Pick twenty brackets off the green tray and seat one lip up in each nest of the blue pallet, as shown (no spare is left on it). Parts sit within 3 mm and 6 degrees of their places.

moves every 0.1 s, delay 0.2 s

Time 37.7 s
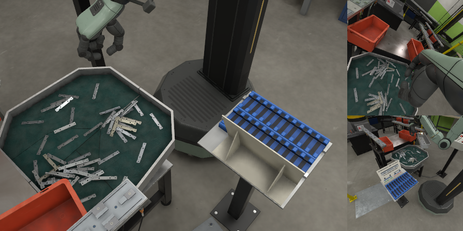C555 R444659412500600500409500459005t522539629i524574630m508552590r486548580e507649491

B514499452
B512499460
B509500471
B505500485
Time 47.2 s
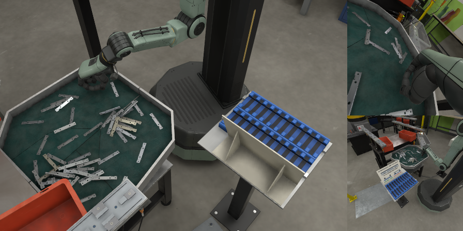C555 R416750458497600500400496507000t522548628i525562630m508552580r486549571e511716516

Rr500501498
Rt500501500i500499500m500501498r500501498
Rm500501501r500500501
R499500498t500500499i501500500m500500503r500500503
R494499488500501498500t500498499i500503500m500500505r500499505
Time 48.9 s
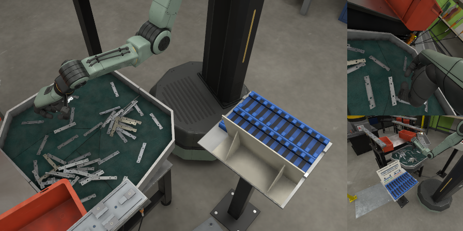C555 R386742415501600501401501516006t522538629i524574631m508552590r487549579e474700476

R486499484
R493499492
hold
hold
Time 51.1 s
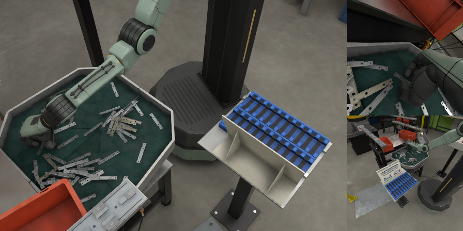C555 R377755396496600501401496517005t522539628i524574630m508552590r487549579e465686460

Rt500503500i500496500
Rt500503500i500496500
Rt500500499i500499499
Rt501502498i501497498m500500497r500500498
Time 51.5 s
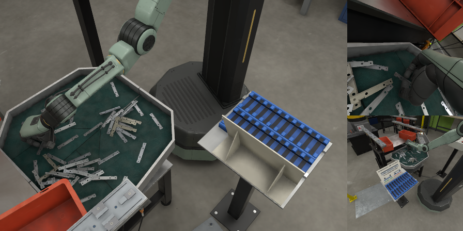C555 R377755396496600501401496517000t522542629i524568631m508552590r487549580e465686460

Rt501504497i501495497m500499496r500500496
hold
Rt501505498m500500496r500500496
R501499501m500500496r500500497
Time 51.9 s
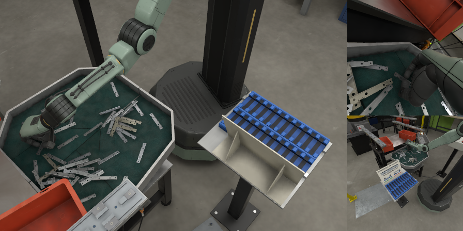C555 R377755396496600501401496517000t522542628i525568630m508552586r487549577e465686460

R501495501m500500496r500500497
R500489500t501506498i501494498m500500496r500501497
R500485500
R500481500m500500496r500501497
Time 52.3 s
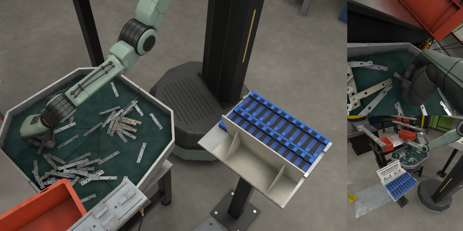C555 R378753396496600501401496517000t522542628i525568630m508551582r487549573e465686461

R500479500
R500486500m500501497r500501497
hold
hold
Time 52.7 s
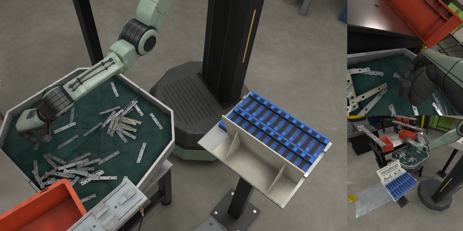C555 R378745396496600501401496517000t522541629i525567631m508552578r486550570e465687461

Rm500502499r500501499
R502499500
R513496502
R526493504500498500500
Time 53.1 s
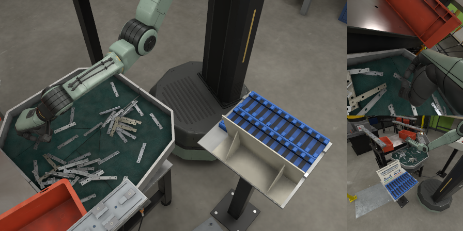C555 R378745396496600501401496517000t522541629i525567631m508554576r486551568e465687461

R534491505500493500500
R536490505500489500500
R537490506500487500500
R541490507501485499500
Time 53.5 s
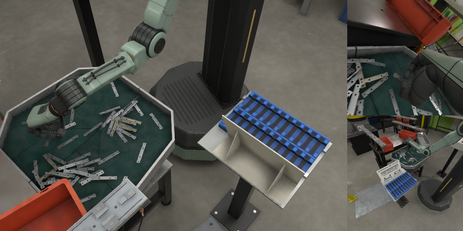C555 R389741398496600500401496510000t522541629i525567631m508554576r486551567e473694466

R545489507501483499500
R548487507500480499500
R550486508500478499500
R552486508500477499500
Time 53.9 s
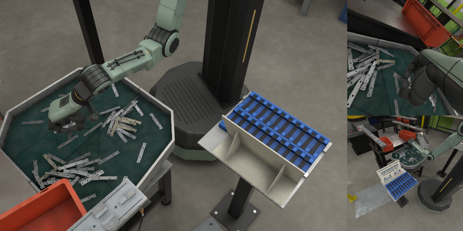C555 R411735401496600499402496481000t522541629i525567631m508554576r486551567e487707480

R552487508501476499500
R553488507501475499500
R553489507500475499500
R553491508500475499500
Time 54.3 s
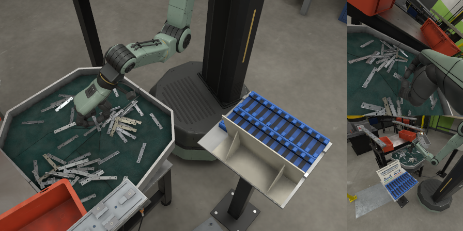C555 R431730405496600498413495451000t522541629i525567631m508554576r486551567e495711490

R553493508501474498500
R553494508501473498500
R553495508500473499500
R553496508500473499500
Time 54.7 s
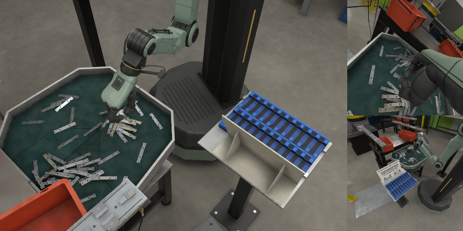C555 R455726408497600497438496422000t522541629i525567631m508554576r486551567e503715501

R554497508500473498500
R554498508500474498500
R554498508501474499500
R554498508501473499500
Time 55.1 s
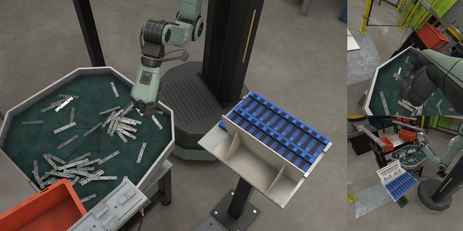C555 R479724412498600496474496403000t522541629i525567631m508554576r486551567e509716510

R554498508500474498500
R554498508500475498500
R554498508501475498500
R554498508501476498500
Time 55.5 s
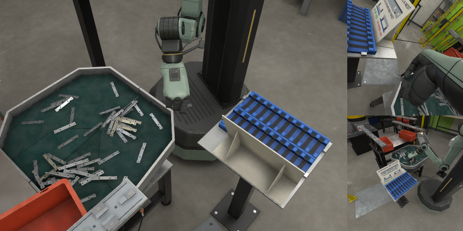C555 R503723416500600496513496401000t522541629i525567631m508554576r486551567e511716515

R553498508500477499500
R553498509500478499500
R554498510500479498500
R552499510500481498500
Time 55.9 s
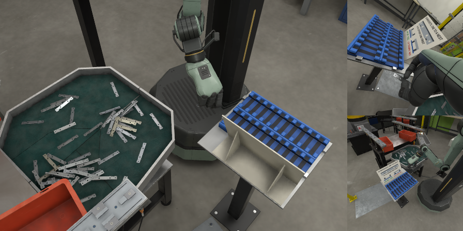C555 R526722420501600497548497412000t522541629i525567631m508554576r486551567e511716516

R549500510501483499500
R543500509501487499500
R537500508500493498500
R530501507500497498500
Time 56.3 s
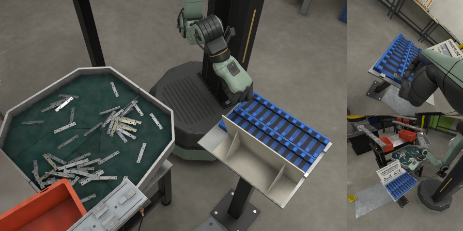C555 R549722425501600498570498428000t522541629i525567631m508554576r486551567e512716513

R523502506
R512501503
R504500501
hold
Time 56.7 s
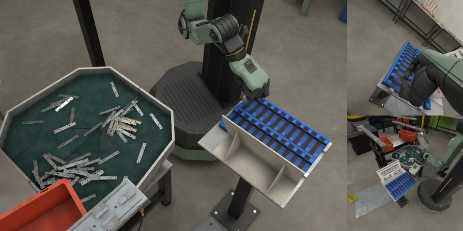C555 R561722428503600498573497431000t522541629i525567631m508554576r486551567e512716513

R500500500
R500502499
R501511497
R501520495500501500500
R501520497
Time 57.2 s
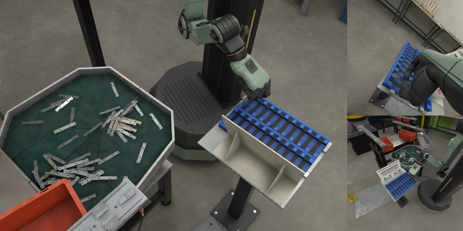C555 R561723428503600498573496431000t522541629i525567631m508554576r486551567e512716513

R500514499
R500509500
R500507500
R500504500
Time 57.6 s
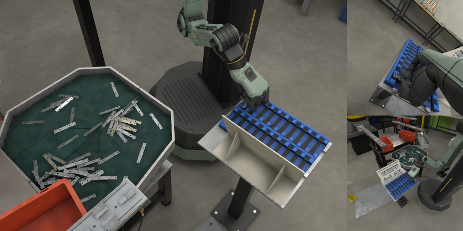C555 R561730427503600499572497431000t522541629i525567631m508554576r486551567e511716516

R500502500t501505497i501497498
R500502500t500502499i500499499
Rt500499500i500501500
hold
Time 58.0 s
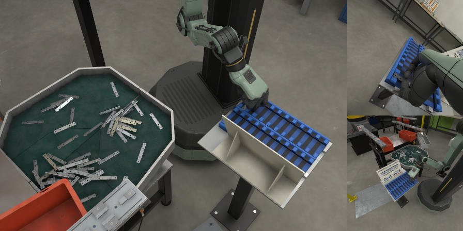C555 R561732427503600498572497431000t522541629i525567631m508554576r486551567e511716517

Rt500498501
Rt500498500i500502500
Rt500496500i499504500
Rm500500501r500499501
Rt500499500i499504500m500499506r500498506
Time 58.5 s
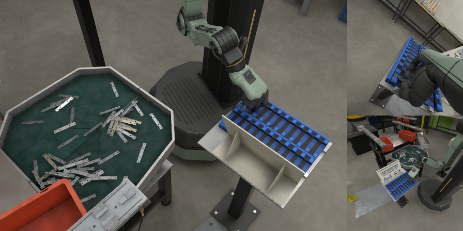C555 R561733427503600498572497431002t522540629i525568631m508554576r486551567e511716518

Rt500502500i500502500m500498509r500497508
Rm500498509r500498508
Rm500500507r500499506
Rm500500505r500500504
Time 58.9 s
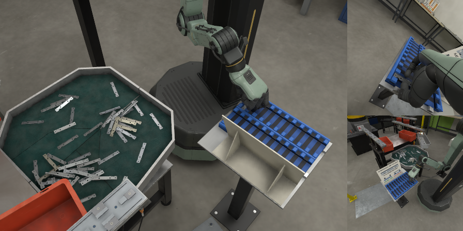C555 R561733427503600498572497431006t522538629i524573630m508553581r487549573e511716518

Rr500500503
hold
R500499500
R500494501
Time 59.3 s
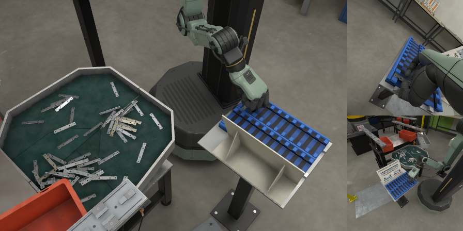C555 R561733427503600498572497431004t522540629i524573631m508552589r487548579e511716518

R498488501t500499500i500501500m499500501
R491482499501500502500
R481479497502500503500
R468483494502501502500
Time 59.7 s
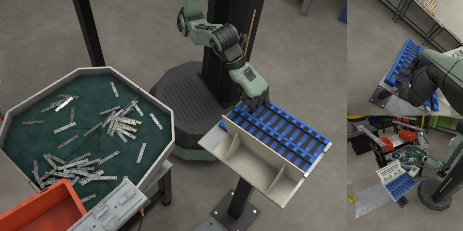C555 R561729427503600498572497431004t522539629i524574631m508552589r487548580e511716517

R456488493
R449494492
R447499492500501501500
R446501492
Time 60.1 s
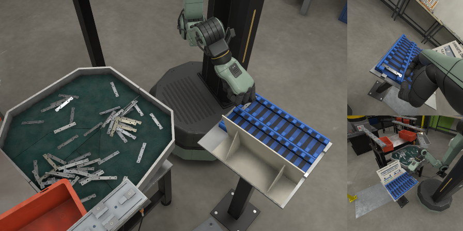C555 R545722424501600500572499430005t522539629i524574631m507552590r487548580e512716511

R446500492501501501500
R446500491501502501500
R446501491
R446501492500501502500
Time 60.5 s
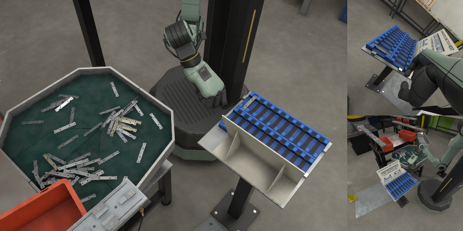C555 R518722419501600500570499429005t522539629i524574631m507552590r487548580e508715505

R446500492500502502500
R446501492501502501500
R446501491
R446501491500501501500
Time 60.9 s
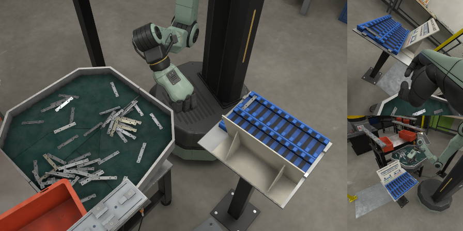C555 R494722416501600500568499427005t522539629i524574631m507552590r487548580e501714497

R446502492500502501500
R446502492
R446502492500501501500
R447503492500502501500
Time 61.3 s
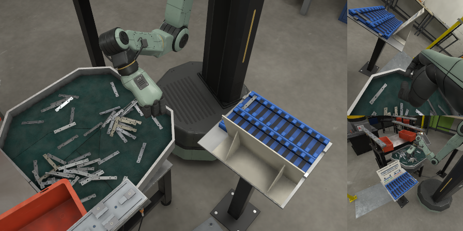C555 R473723412501600500567499426005t522539629i524574631m507552590r487548580e493711491

R447503492
R447504491
R447504491500501502500
R447504492
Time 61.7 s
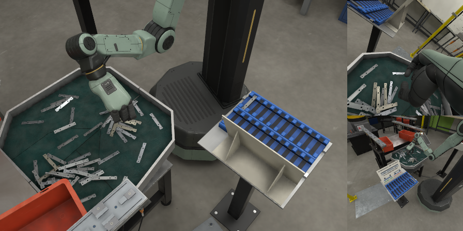C555 R449724408501600500566499425005t522539629i524574631m507552590r487548580e480706484

R447505492
R447505492
R449505492
R454505493
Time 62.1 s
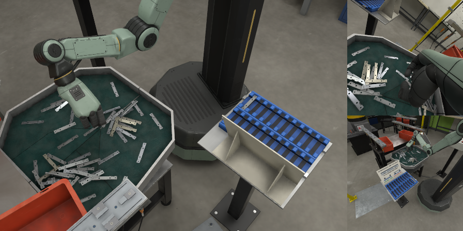C555 R422727404501600500566500425005t522539629i524574631m507552590r487548580e462693476

R457505494
R462504494
R467503494
R471503494
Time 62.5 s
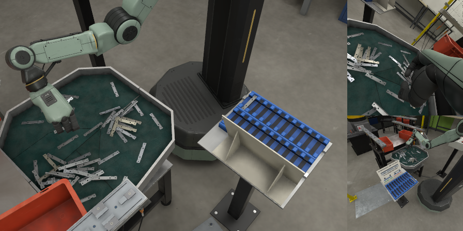C555 R405729401501600500566500425005t522539629i524574631m507552590r487548580e451683472

R474503495
R479502497
R488501498
hold
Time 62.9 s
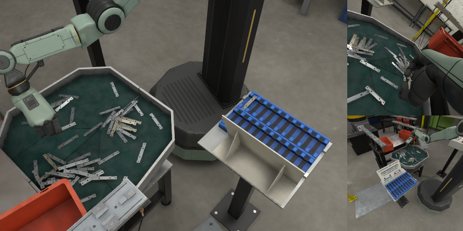C555 R392730399501600500566500425005t522539629i524574631m507552590r487548580e438665466

hold
hold
R507510502
R513520503499500499500
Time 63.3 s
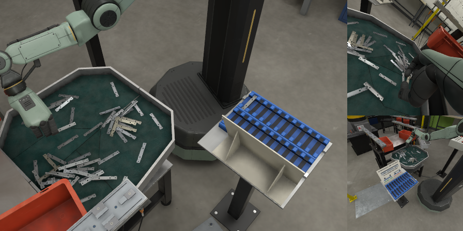C555 R391730398500600500565500424005t522539629i524574631m507552590r487548580e437664466

R518526503
R519528503499500499500
R517529504
R512527503499500499500
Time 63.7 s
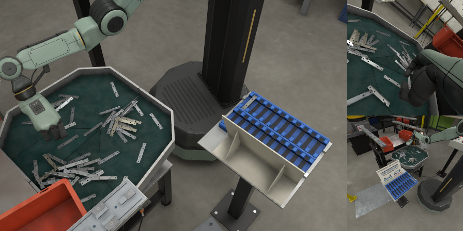C555 R397739400501600499565499424005t522539629i524574631m507552590r487548580e442671468

R507524502
R504521501499500499500
R501515500499500500500
R500511501
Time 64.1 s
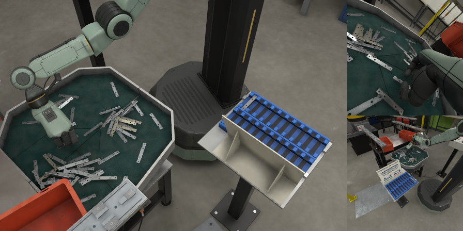C555 R402752401503600498565497425005t522539629i524574631m507552590r487548580e445676470

hold
R499501500
hold
Rt500503500i500497500
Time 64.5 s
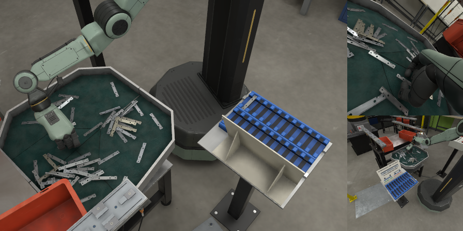C555 R402755401502600497565497424005t522539628i524574630m507552590r487548580e444675469

R500501500t500505500i500496500
Ri500496500
Ri500496501
Rt500502501i500496501
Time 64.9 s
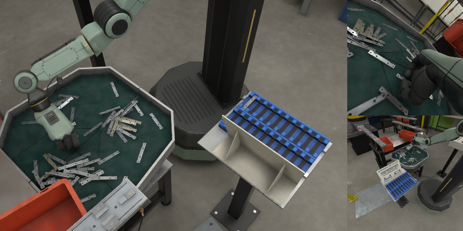C555 R402755401502600497565497424000t522543628i524571630m507552590r487548580e444675469

Rt500498500i500499500
Rt500500499i500499499m500500499
Rt501503498i501497498m501500497r500500497
Rt501505498i501496498m501500496r500500496
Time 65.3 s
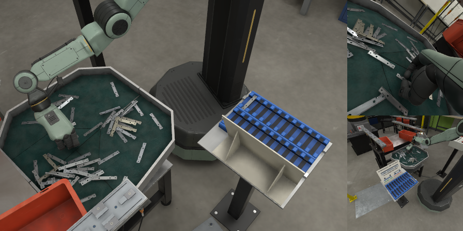C555 R402755401502600497565497424000t522543629i524569631m507552590r487548580e444675469

Rm500500496
R500499501i501495498m500500496r500500496
R500496500m500500496
R500492500m500500496r500500497
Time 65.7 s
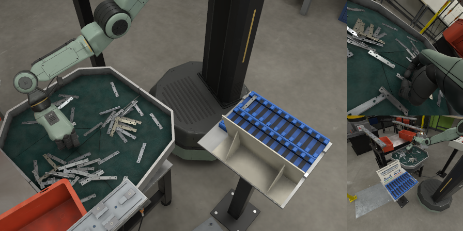C555 R402755401502600498565497424000t522543628i525569630m508552585r487548575e444676470

R500487500t500506498i500494498m500500496r500501497
R500483500
R500479500m500500496r500501497
R500482500
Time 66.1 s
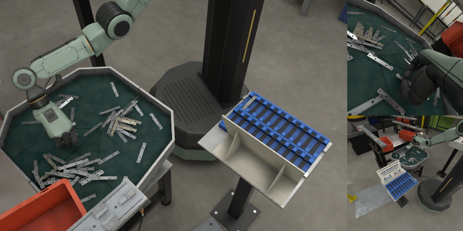C555 R402750401502600497565497424000t522543629i524569631m508552580r487549572e445677470

Rt501506497m500501497r500501497
hold
R500500500
Rm500501499r500502499
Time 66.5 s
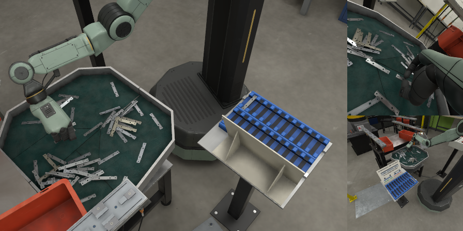C555 R402745401502600497565497424000t522543629i524569631m508553576r486550569e446679471

hold
R507498500
R519493501
R529490502
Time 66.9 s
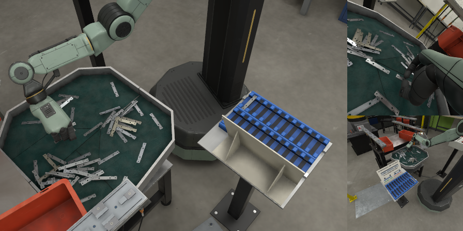C555 R403744401502600497565497424000t522543629i524569631m508554575r486552567e448680471

R535488503500499499500
R538488503
R542486503501499499500
R547484503
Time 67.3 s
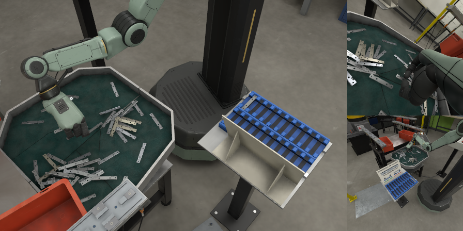C555 R415740402502600497566497425000t522543629i524569631m508554575r486552567e456689475

R549484503501499499500
R551485504501498498500
R552485504
R552486503501498498500
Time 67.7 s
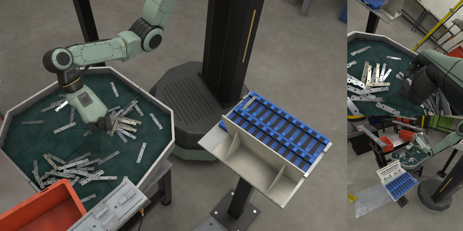C555 R436733404502600498567497426000t522543629i524569631m508554575r486552567e470700479

R552488503
R553490504
R553492504500498498500
R553494504
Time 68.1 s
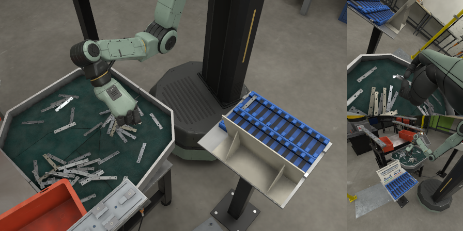C555 R462726406503600499568497427000t522543629i524569631m508554575r486552567e485708485

R553495504501498499500
R554496504501498499500
R554497503
R553498504500499498500
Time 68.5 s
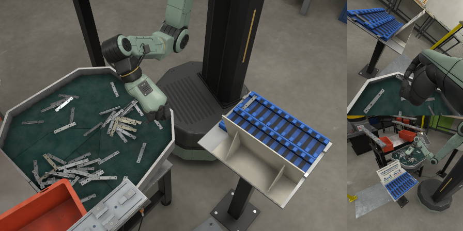C555 R483724408503600500570498429000t522543629i524569631m508554575r486552567e493711489

R553497504500498498500
R553497503
R553498503500499498500
R553498502500498498500
